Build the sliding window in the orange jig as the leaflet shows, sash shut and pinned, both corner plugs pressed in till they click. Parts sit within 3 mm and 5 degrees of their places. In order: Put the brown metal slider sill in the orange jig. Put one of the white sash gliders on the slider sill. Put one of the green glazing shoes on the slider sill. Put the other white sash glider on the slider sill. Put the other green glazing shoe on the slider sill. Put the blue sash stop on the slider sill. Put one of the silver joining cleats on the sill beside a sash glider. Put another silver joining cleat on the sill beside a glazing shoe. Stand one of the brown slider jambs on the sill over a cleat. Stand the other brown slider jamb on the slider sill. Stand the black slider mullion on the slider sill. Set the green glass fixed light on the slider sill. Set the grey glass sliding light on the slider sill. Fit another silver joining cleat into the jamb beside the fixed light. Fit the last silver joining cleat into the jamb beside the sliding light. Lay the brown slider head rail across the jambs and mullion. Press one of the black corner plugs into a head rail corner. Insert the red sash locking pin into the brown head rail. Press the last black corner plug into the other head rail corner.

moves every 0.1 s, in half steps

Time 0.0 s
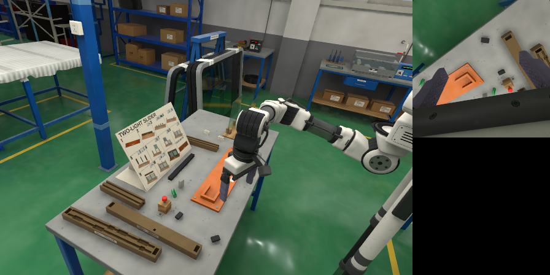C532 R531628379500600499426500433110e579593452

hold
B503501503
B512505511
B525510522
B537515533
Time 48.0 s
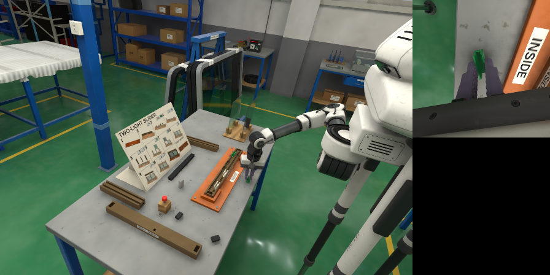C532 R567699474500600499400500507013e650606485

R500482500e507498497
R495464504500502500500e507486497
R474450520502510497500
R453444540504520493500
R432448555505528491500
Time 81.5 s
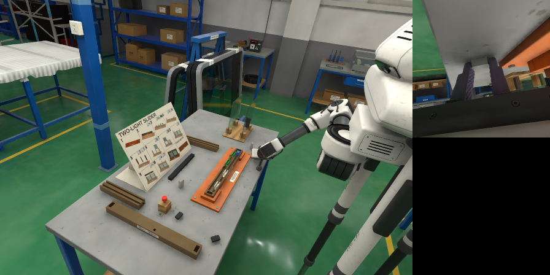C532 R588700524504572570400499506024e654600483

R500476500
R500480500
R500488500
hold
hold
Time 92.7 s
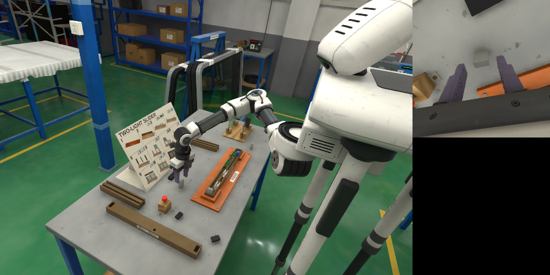C532 R483690454500600499562501579047e561599488

R501536498
R500530500
R500516500
R500506500
hold
R500500500500500500460
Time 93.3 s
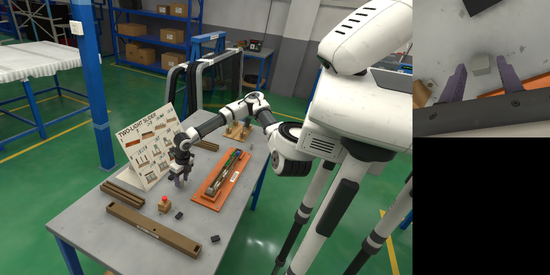C532 R483695454500600500562500578047e559602488

R500500500500500500460
R500500500500500500460
R500500500500500500460
R500500500500500500470
hold
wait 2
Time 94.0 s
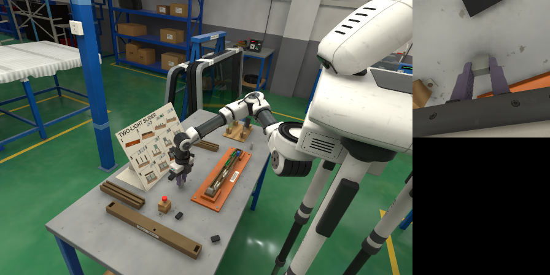C532 R483695454500600500562500578024e559602488

R501480503
R504460505500502500500
R518436520500512500500
R539426537500522500500
R559432558500534500500
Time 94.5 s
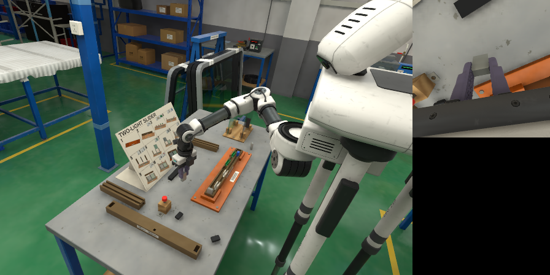C532 R486684458499600500568500573024e566595488

R573448569498540499500
R581466576498544499500
R585480581500544500500
R587490582500544500500
R587496582500542500500
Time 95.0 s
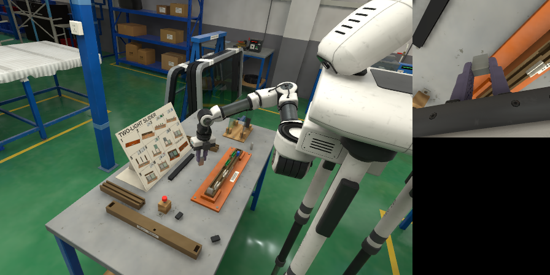C532 R504676475499600500589501546024e592587485

R587498582501542498500
R585500583501542498500
R585500583500542500500
R587500582500542500500
R587500582500542500500
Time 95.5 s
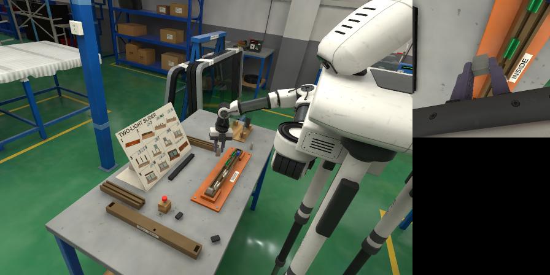C532 R526675496499600500599501510024e612586478

R587500582501542498500e549508476
R587500582501542498500e544510477
R587500582500542500500
R587502582500540500500
R581508576500538500500
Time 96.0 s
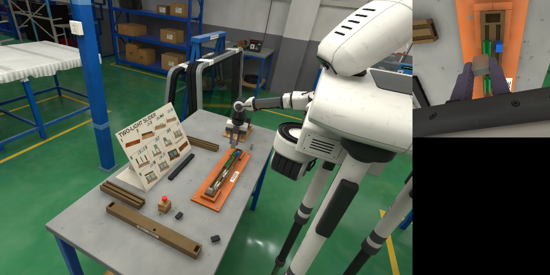C532 R550675519499600500595501470024e623588472

R560524556501530498500
R537538536501518498500
R516538516501508498500
R504524505
hold
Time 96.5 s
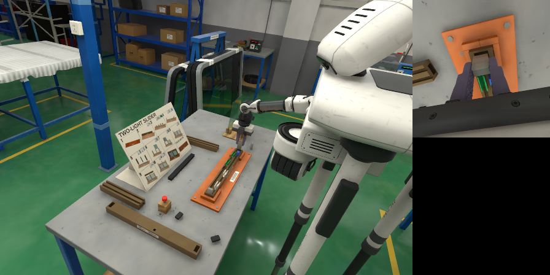C532 R559682528500600500590500455024e624592473

hold
R500500500
hold
R500502500
R498508499
R498514499
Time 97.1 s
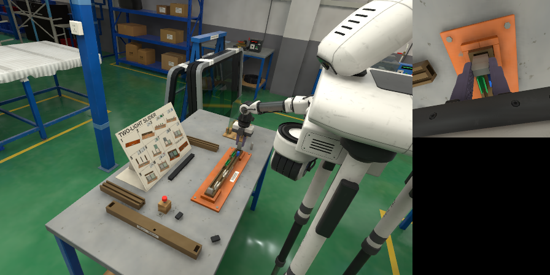C532 R559684528500600500590500456024e624593473

R500520500
R500524500
R500528500
R500526500
R500516500
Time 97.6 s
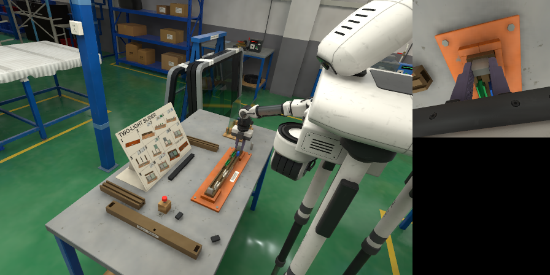C532 R559690528500600500590500456024e623596474

R500506500
hold
hold
R500502500500500500512
hold
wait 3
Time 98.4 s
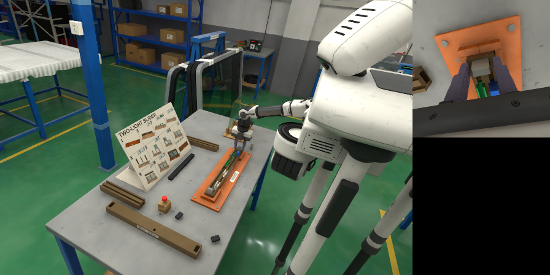C532 R559690528500600500590500456036e623596474

hold
R500490500
R500474500
R493458503503508499530
R480452509508524495500
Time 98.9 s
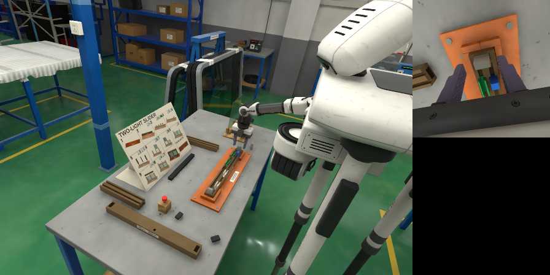C532 R558685528500600501588501452057e623594473

R466460517512540491500
R456476520517552487500
R452488523519558483500
R450494522517560482500
R451496520514560480500
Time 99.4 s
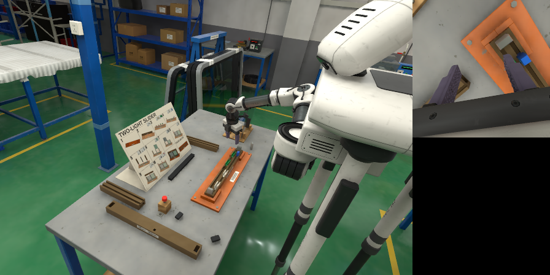C532 R547680533516598511556500417066e608586479

R452498518513560478500
R451498515512562477500
R451500515507562476500
R452502514505560475500
R452506511504560474500
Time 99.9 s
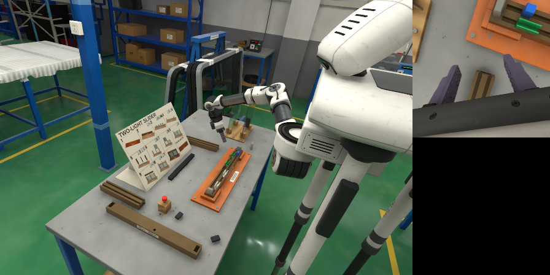C532 R535680537541591502505500400066e581590487

R450508510501560475500
R450512510498560476500
R458522508496550479500
R470532503497534486500
R485534502500518493500
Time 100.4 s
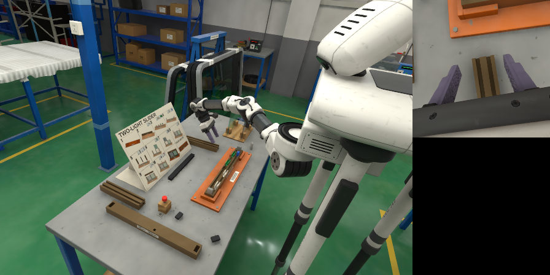C532 R525684539552583480465499406066e553608487

R495524501
R501514503500502500500
hold
R500502500
hold
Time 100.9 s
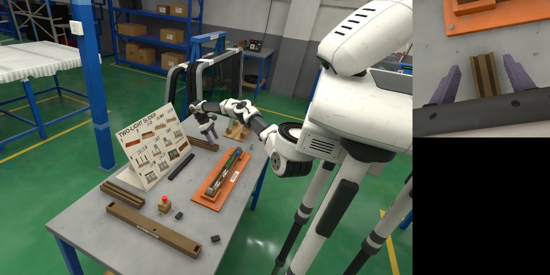C532 R524688539552582478462499408066e550612487

hold
R500514500
R500528500
R498540499
R500542500
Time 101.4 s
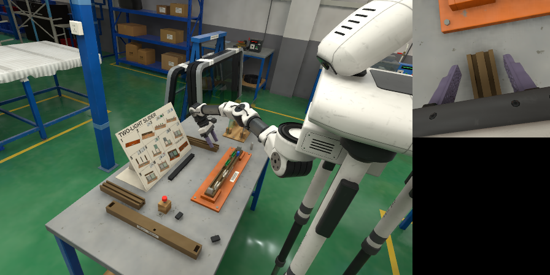C532 R524694539552582478462499408066e549615486

R500540500
R500532500
R500520500
hold
hold
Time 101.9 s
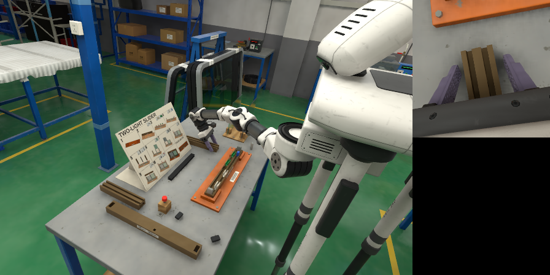C532 R524699539552582478462499408066e547621485

R500498500500500500460
R500498500500500500460
R500500500500500500460
hold
hold
R500500500500500500460
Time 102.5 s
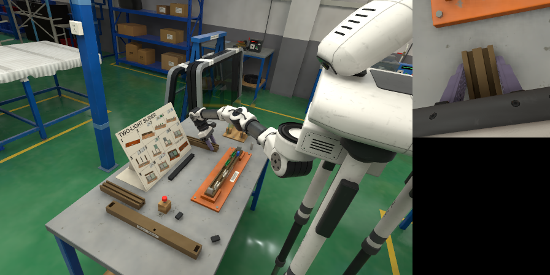C532 R524699539552582478462499408044e547621485

R500500500500500500490
R500500500500500500490
R500500500500500500490
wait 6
Re492488498
hold
hold
hold
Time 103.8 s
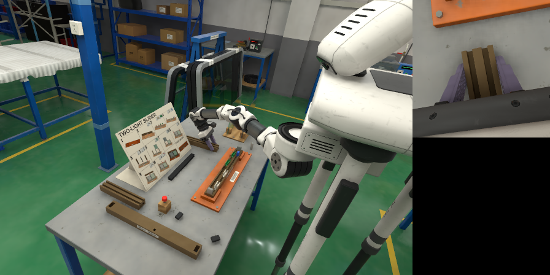C532 R524699539552582478462499408044e546619485

R500480500
R503460502502498501500
R518438506506490510500e571424521
R535426504507482520500e615396522
R551420500507472532500
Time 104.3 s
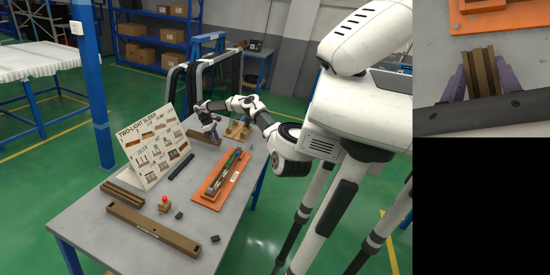C532 R529687539547587486471500404044e558606488

R557422490507464539500
R550438467506458545500
R533452436504456549500
R516472407498454550500e659454452
R501484389495456548500e655498450
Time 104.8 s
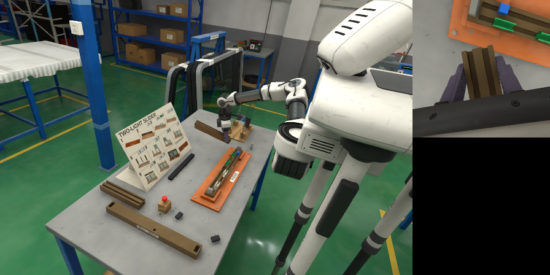C532 R538674525512599501509500400044e598582482

R492494381491458546500e638524452
R486496378490460545500e620532450
R485496377485460545500
R486496375482460543500
R481496375480458542500
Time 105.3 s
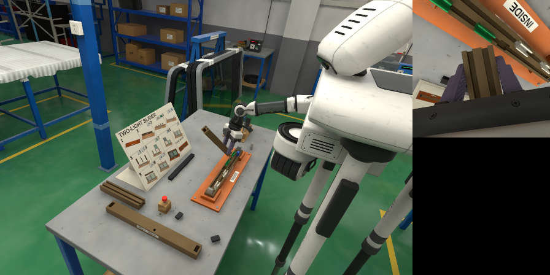C532 R535673494477596488543499410044e627589469

R477496375478458541500
R471496373475458539500e545586475
R465494375470458535500e529596487
R458494375468458534500
R450492380467460532500
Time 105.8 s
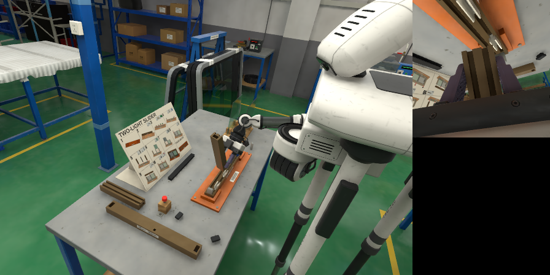C532 R527672462459579455573500432044e638610464

R445496381465460528500
R446502387464460525500e452596530
R457514407470468519500
R471528436478478513500
R485530466487488506500
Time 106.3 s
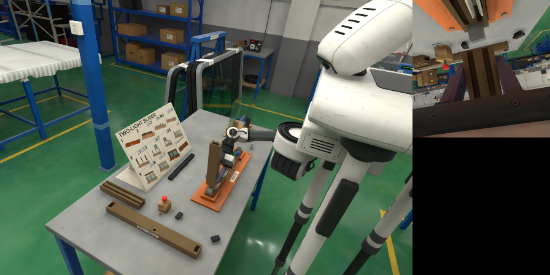C532 R517675440463559428588499453044e628630470

R495522485
R499512497
R500504500
hold
hold
R502506501
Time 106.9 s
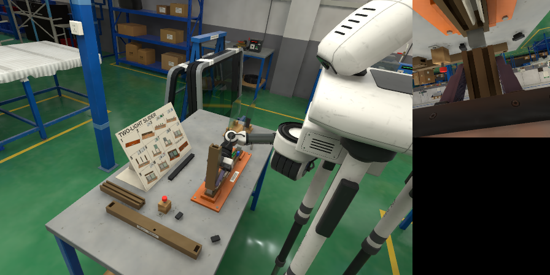C532 R516678438464557426589499455044e626633470

R503514502501500503500
R502522504
R502526501500500500500
R500530500
R500528500
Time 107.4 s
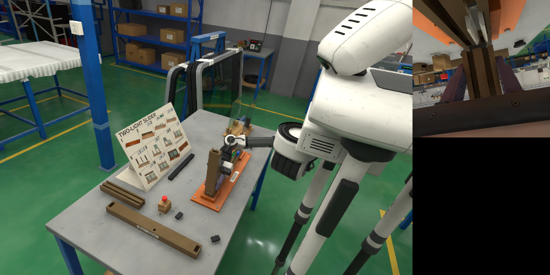C532 R516685439463557426589500455044e626635470

hold
R500504500
hold
hold
R500502500500500500511
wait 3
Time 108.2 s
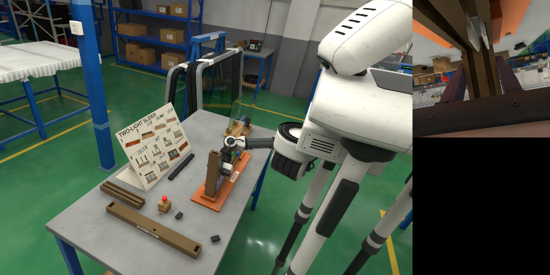C532 R517686439463557426589500455048e626636470

hold
hold
R505494508e505502496
R511484521e508496495
R516470535500500500511e512486495
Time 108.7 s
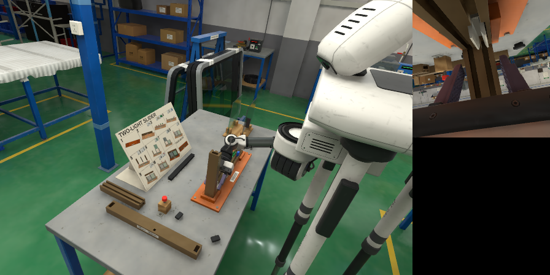C532 R518684442463557426589500455055e627636469

R522460546e513476498
R522442546505494499500e508460507
R521418536512488495500e499434518
R515398523518482492500e489416526
R509392512521480492500e482412527
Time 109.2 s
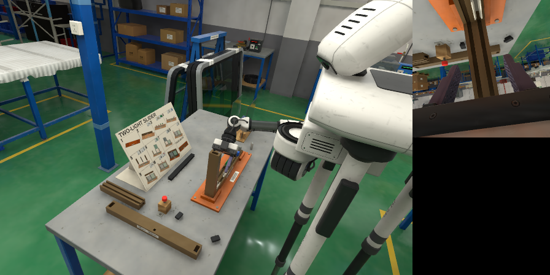C532 R523665450472565430593501464066e628623472

R506390506523478493500e473410526
R504390505524478491500e471408522
R496390502526476492500
R482392503527474493500
R461404500531472495500
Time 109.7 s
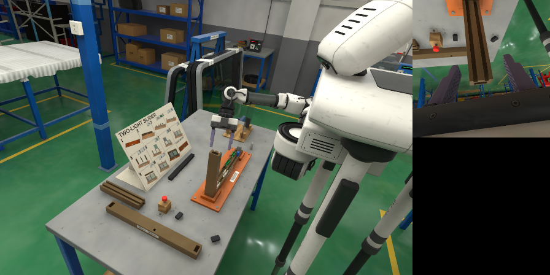C532 R522640451489580441598500482066e619599477

R434422498533470496500
R410446495532470498500
R396472494531472500500
R390490493527476502500
R386498493526476504500e368472510
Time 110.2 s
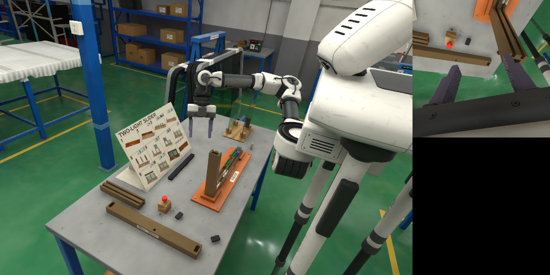C532 R498627450503594466600500509066e588580483

R384502492526478504500e367500509
R384504492526478506500e369508501
R383506493525478508500
R385504494525478508500
R385504494525478508500
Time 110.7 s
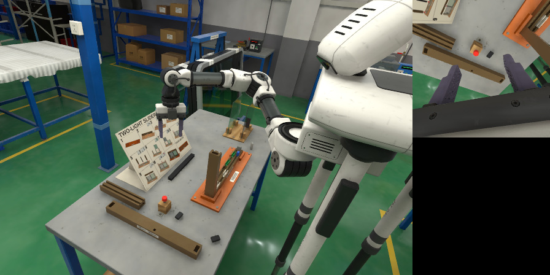C532 R471627448503599486596501527066e556578482

R383502493525478508500
R382502495526478511500
R382502495525478513500e400522461
R382504495524478514500e403530459
R380506494522478513500
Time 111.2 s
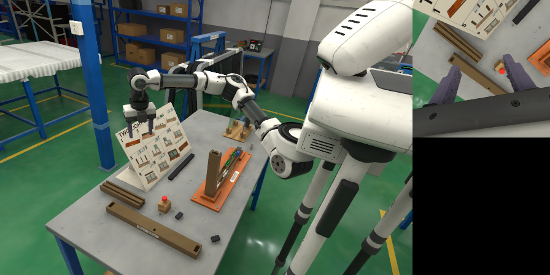C532 R441627446495600507589501546066e529580471

R380504494524476514500
R381508492525476517500
R385522494525474520500
R391544496527472521500
R408570499526470523500
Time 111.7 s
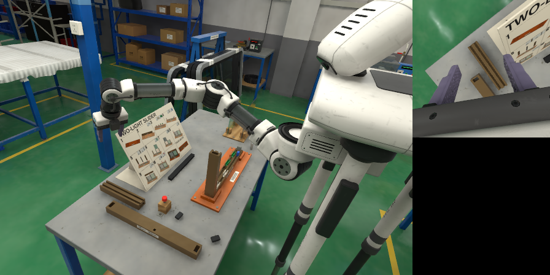C532 R409633443476593526575501566066e511583457

R433592500525470524500
R460606502522470525500
R477612503519472523500
R489616503517474522500
R495618501515476523500
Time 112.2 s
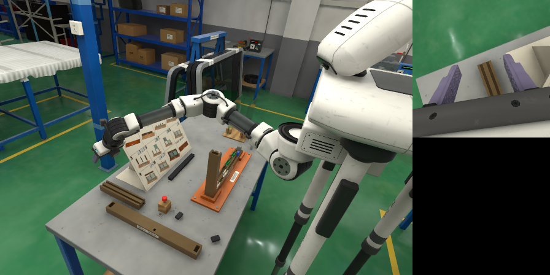C532 R401659443451581533557501582066e510594461

R497616501513478522500
R497612501509480520500
R497602498508484514500
R499582497506490510500
R501558498
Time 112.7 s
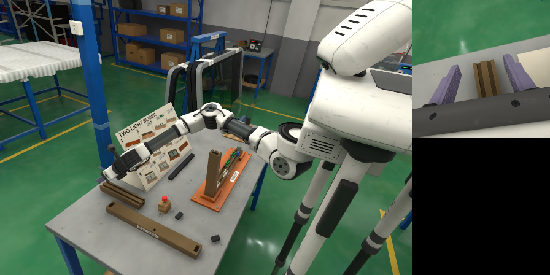C532 R400684443437571531545501589066e511609465

R502534501501498503500
R502516501
hold
R500502500
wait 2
R500512500
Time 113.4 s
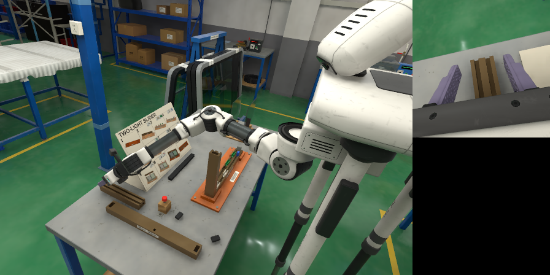C532 R400687443436571531545502589066e512612465

R500528500
R501540498
R500542500e493520491
R501540498
R500532500
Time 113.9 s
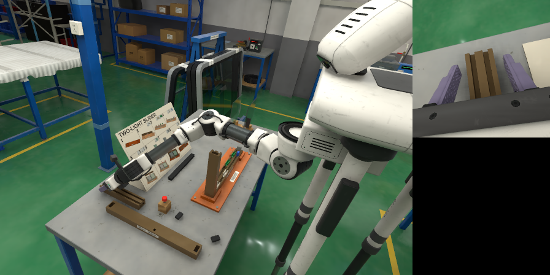C532 R400696443436570531545502589066e510617463

R500522500
hold
hold
R501498498500500500460
R500500500499500497460
R500500500498500499460
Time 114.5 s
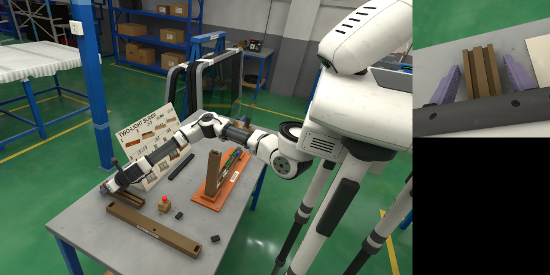C532 R400699443437571531545501589066e510619463

R500500500500500500500
R502500501502500501460
R500500500500500500460
R500500500500500500490
R500500500500500500490
R500500500500500500490
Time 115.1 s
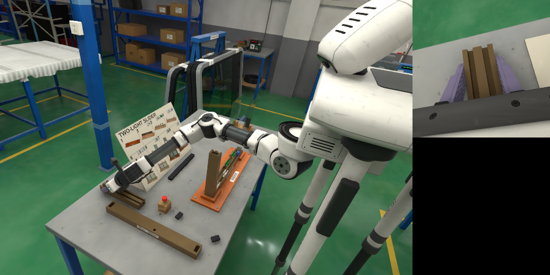C532 R400699443436571531545502589044e510619463

hold
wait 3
R500482500
R502462497499498497500
R507434483497494493500
R518416466495488488500
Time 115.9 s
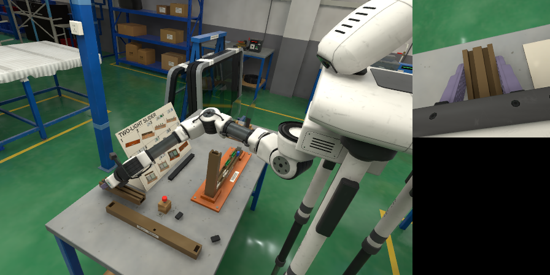C532 R401690441437573528542502591044e511615464

R528408454492482482500e511416509
R538410448491476476500e517418510
R559420456490470471500e534426520
R582432476491468469500e548432529
R599456505492468467500e564452540
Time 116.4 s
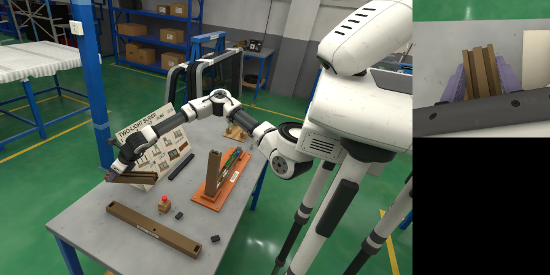C532 R416670432450586510520501598044e518596469

R607474527493470468500e574466544
R611492540495472469500e577478543
R611498547498472471500e576488540
R609502551498474471500e572494536
R610502554500474472500
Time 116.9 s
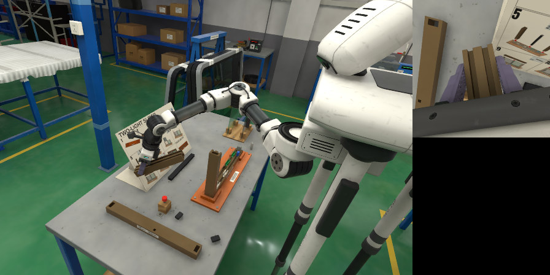C532 R441668441470595499498501600044e538590480

R610502554503474472500
R609500555503474472500
R609500555505476473500
R611502556505476473500
R611500556506474474500
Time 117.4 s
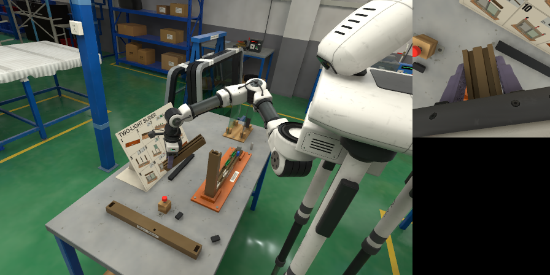C532 R471669456494600498474501597044e555586485

R611500556506474474500
R611500556509474473500e561484503
R610500558511476474500e563506507
R608498562513476475500e562506504
R607498563513474475500
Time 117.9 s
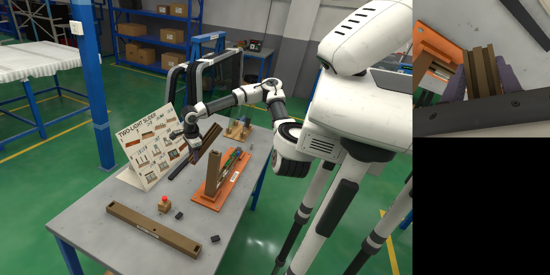C532 R498669471514599507453500588044e573585486

R605500567514474476500e560494496
R601500569514474476500e568506499
R599500573516474477500e562500493
R596500578518474478500e558488488
R592502580518474481500e564504489
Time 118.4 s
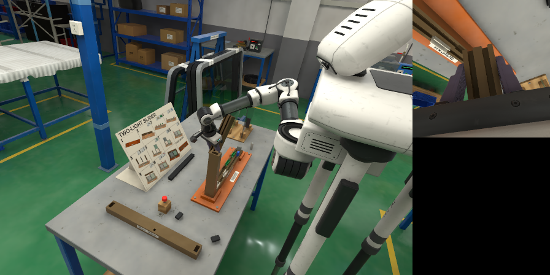C532 R523669489529592525434500575044e589584484

R588502583518474481500e565506488
R586504586518476481500e559494484
R585502588520476482500e561498480
R583500587522474483500e568510480
R583504584523474485500e565506476
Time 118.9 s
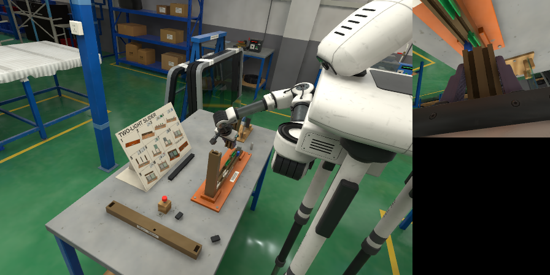C532 R545670511534582547419500558044e606585480

R580508585522474487500e556494473
R576516580522476487500e548494475
R558526560517482491500
R536534538512488495500
R515530518
